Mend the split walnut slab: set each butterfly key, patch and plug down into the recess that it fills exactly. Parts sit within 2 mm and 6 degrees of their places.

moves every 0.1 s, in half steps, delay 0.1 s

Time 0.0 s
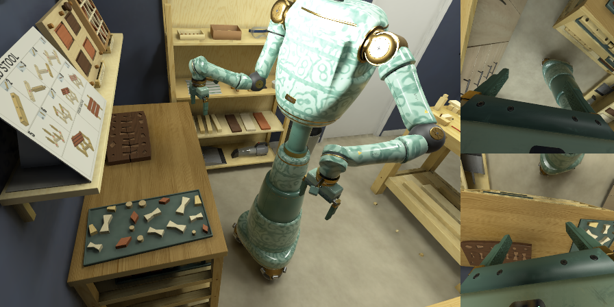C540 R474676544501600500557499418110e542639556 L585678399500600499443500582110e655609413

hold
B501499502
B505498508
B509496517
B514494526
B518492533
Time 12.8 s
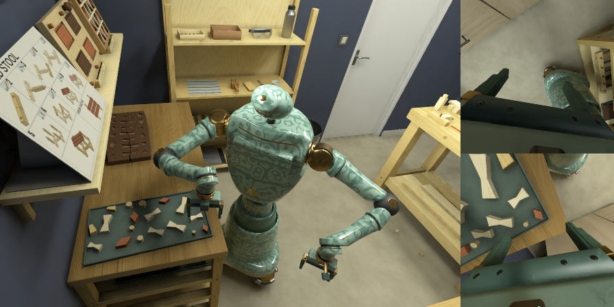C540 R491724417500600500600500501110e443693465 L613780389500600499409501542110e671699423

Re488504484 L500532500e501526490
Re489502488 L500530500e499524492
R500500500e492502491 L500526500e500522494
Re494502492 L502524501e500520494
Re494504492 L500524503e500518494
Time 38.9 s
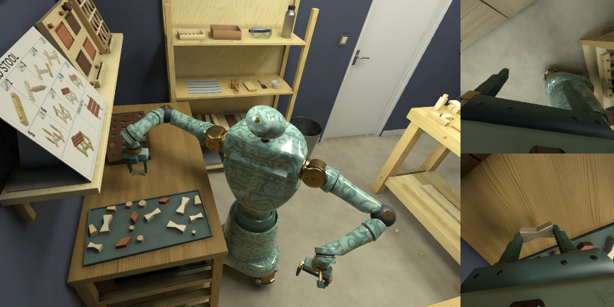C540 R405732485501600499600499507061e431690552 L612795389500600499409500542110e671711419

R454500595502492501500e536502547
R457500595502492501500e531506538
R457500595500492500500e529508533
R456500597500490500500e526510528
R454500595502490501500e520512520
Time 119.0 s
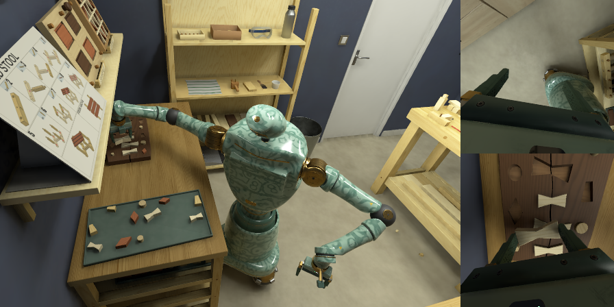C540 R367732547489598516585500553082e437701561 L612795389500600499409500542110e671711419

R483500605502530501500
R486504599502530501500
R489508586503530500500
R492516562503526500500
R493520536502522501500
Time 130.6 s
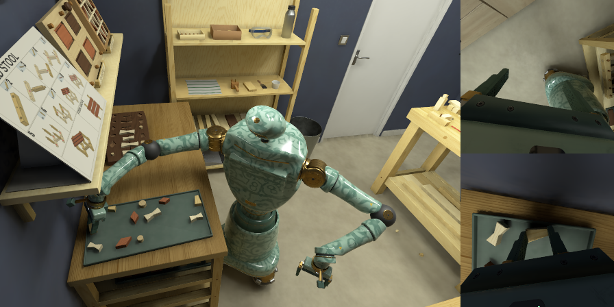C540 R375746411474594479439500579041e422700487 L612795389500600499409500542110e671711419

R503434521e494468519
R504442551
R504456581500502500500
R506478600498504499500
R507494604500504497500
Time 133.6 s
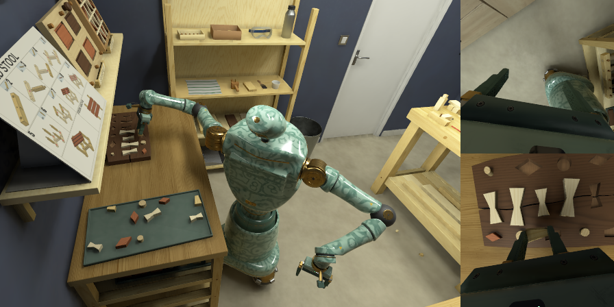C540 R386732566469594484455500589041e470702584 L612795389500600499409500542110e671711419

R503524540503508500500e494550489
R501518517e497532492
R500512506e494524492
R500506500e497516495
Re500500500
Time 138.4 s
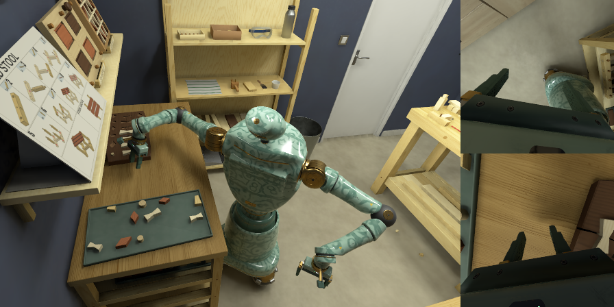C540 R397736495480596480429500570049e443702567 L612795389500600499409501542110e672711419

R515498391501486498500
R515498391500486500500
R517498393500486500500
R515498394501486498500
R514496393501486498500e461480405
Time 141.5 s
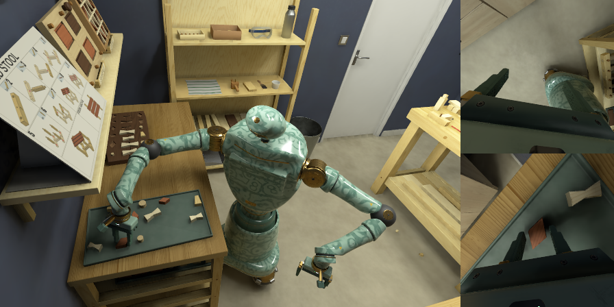C540 R412748398495598480404501527049e424694481 L612795389500600499409500542110e671711419

R502498501500500500460
R502498501500500500460
R500498503500500500460
hold
hold
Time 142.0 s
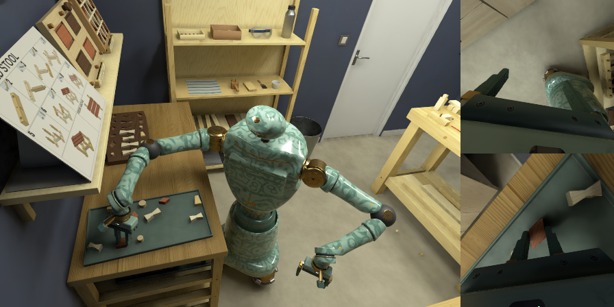C540 R412748398495598480404501527032e424694481 L612795389500600499409500542110e671711419

R500500500
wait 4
R500482500
R502462501500502500500
R500440506
R497430513500504500500
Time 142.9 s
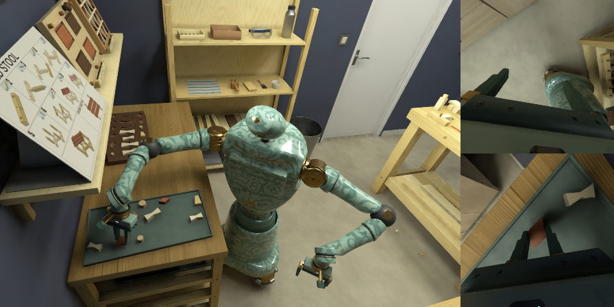C540 R412743398495598480404501528032e424692481 L612795389500600499409500542110e671711419

R488430532500510500500
R480440554500518500500
R472462571501526498500e484476561
R466482582501532498500
R465496586501534498500
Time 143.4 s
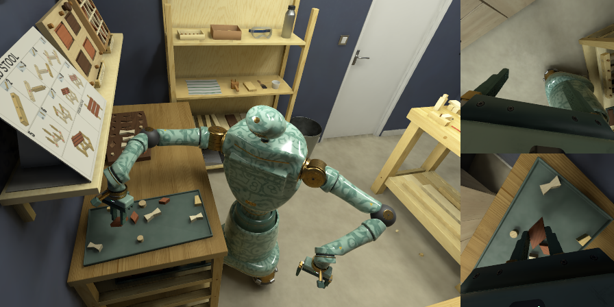C540 R406728411491598481410501543032e422685491 L612795389500600499409500542110e671711419

R466500587501536498500
R468500586500536500500
R466500587502536501500
R465502589503536500500
R465500586501536498500
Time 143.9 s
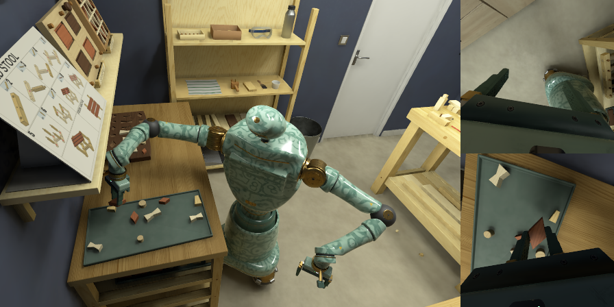C540 R397728434485598485429500571032e419686511 L612795389500600499409500542110e671711419

R465500586500536500500
R466500587500536500500
R466500587501534498500
R468500586501534498500
R468500586502536501500
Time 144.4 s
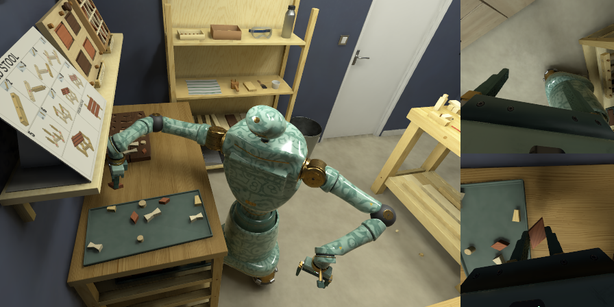C540 R387728458482598490457501590032e421690529 L612795389500600499409500542110e671711419

R468500586502536501500
R466500587500536500500
R466500587500536500500
R466500587500536500500
R468500586500536500500
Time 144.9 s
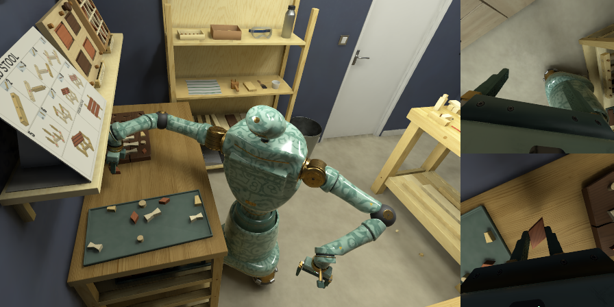C540 R378728482479598497490501599032e425695542 L612795389500600499409500542110e671711419

R468500586503534500500
R466500587503534500500e513516525
R469500587500536500500e512516523
R468498586500536500500e510510522
R468498589502536501500e508504518
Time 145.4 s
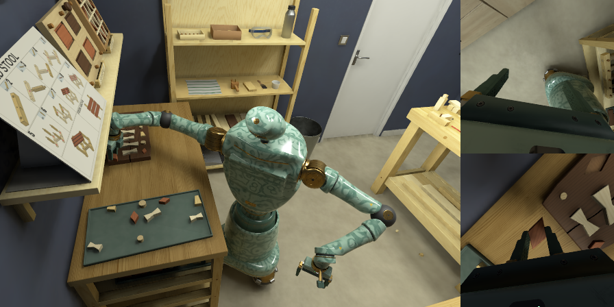C540 R369728506480598504523501597032e429698550 L612795389500600499409500542110e672711419

R469500587502536501500e507504514
R468500586502536501500e503504508
R468500586502534501500e500502503
R470500583502534501500e497500500
R471498579500534500500e497496495
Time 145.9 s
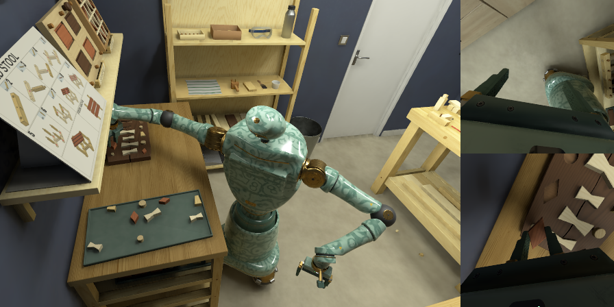C540 R360728529483598511554500584032e431699553 L612795389500600499409500542110e671711419

R476498564502530501500e494494492
R483500547502524501500e494494492
R489498528502516501500e497496495
R493498515e498498496
R498498506500502500500e497498497
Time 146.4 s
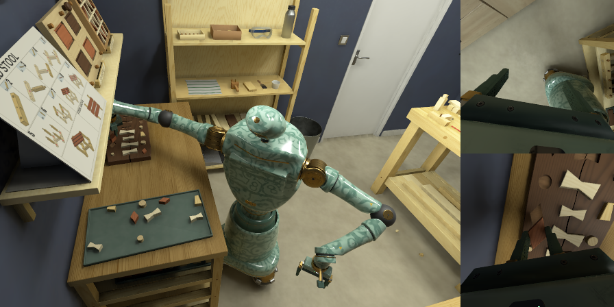C540 R355728543485598515572500570032e430698551 L612795389500600499409500542110e671711419

Re500500500
hold
hold
hold
R496512505
R492526509
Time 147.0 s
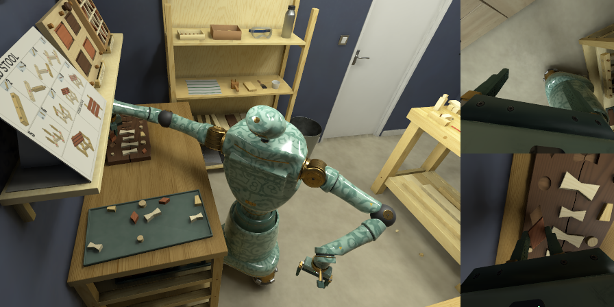C540 R355728543485598515572500569032e430698551 L612795389500600499409500542110e671711419

R491532511
R489530512
R487522515
R484514518502500501500
R488510514
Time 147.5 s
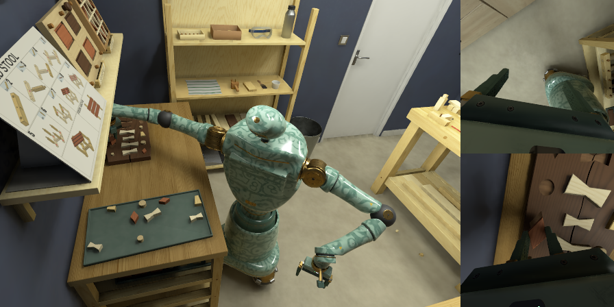C540 R351736547486598515572500569032e429698550 L612795389500600499409500542110e671711419

R493508508
R497504503
hold
hold
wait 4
R503508500500502500500
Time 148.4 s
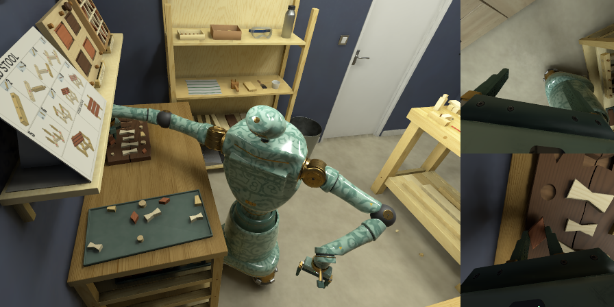C540 R350737548485598515572500569032e429698549 L612795389500600499409500542110e671711419

R503514500
R502514501
R500512500
R500510500
R500510500
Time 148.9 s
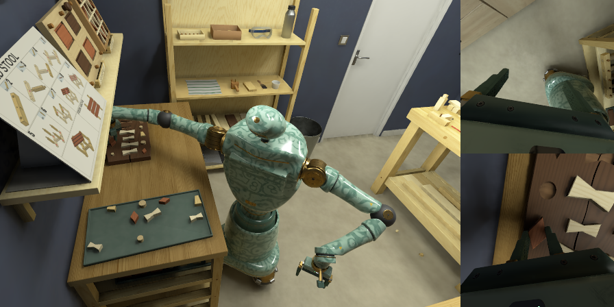C540 R350741548485598516573500569032e429698550 L612795389500600499409500542110e671711419

R502510501
R502510501
R500512500
R500512500
hold
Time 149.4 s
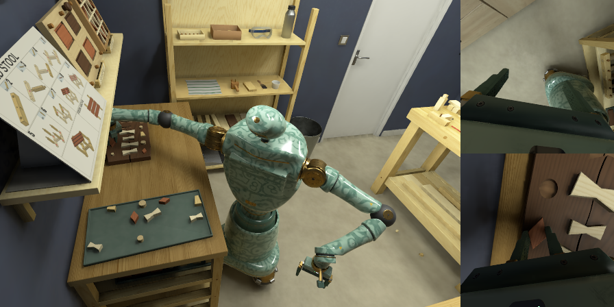C540 R350743548485598515573500569032e429699550 L612795389500600499409500542110e671711419

R499510502498500499500
hold
hold
R500504500
R500502500498502499510
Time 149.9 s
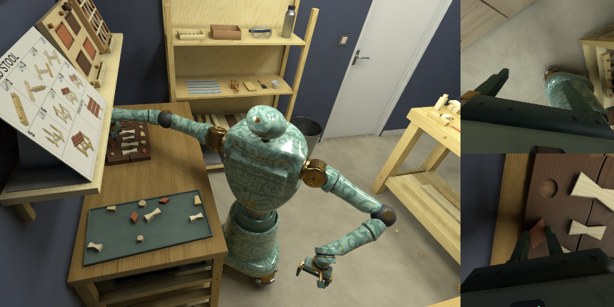C540 R350743548485598515572500569032e429699550 L613795389500600499409500542110e671711419

R500500500500500500508
hold
hold
hold
hold
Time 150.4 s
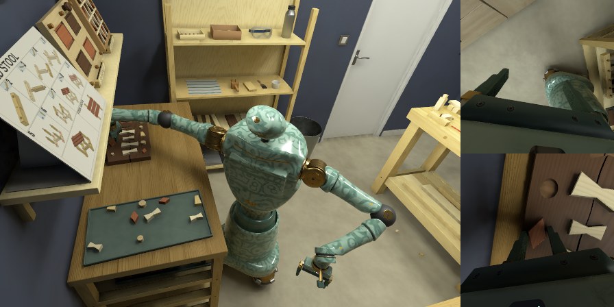C540 R350744548485598516572500569040e429699550 L612795389500600499409500542110e671711419

R501482498
R504466493
R508468467502496501500
R513478440503492503491e505506504
R518488418505490504500e503506503
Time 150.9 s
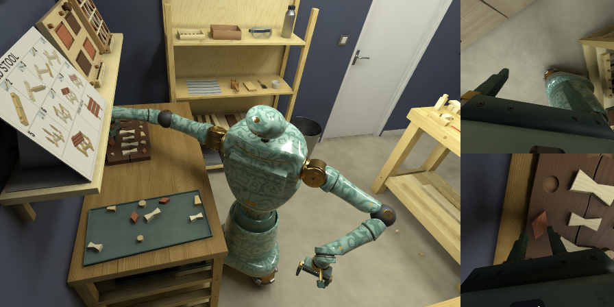C540 R351738543484597516571500570040e429698550 L612795389500600499409501542110e671711419

R522494405505490504500e500500494
R523496401505488504500e495494488
R524498399503488505500e491492479
R524500396502490504500e485492474
R523500398503490503500
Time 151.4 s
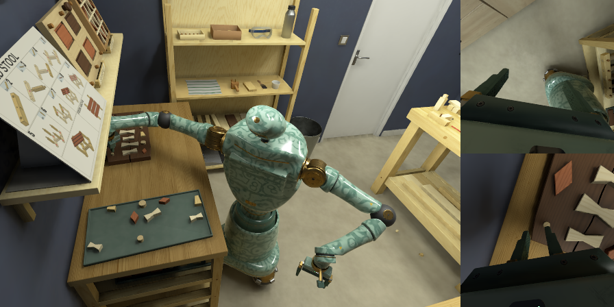C540 R357737516477596518563500577031e428698548 L612795389500600499409500542110e671711419

R523498398505488504500
R523498401503488505500
R524498399502488504500
R523498398502490504500
R523498398503490505500
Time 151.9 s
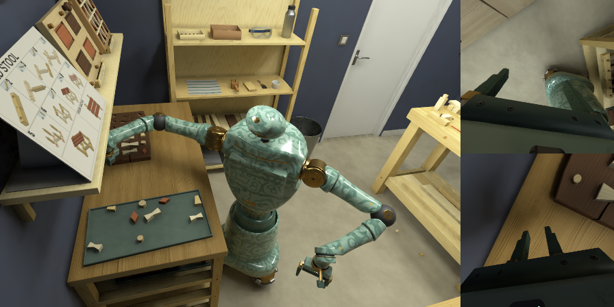C540 R364737488472594519555500584031e423694537 L612795389500600499409501542110e671711419

R521496399503488505500
R523496401503488505500e487476433
R523498398500488506500
R521496399500490506500
R523498398503490505500
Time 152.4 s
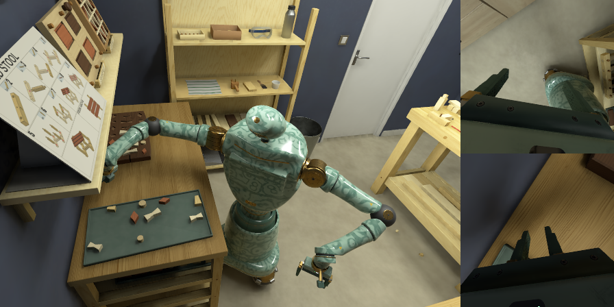C540 R370736460465592518546500589031e419689519 L612795389500600499409501542110e671711419

R523498398503488505500
R523496398502488507500
R523496401502488507500
R524496399500488506500
R523496398500488506500
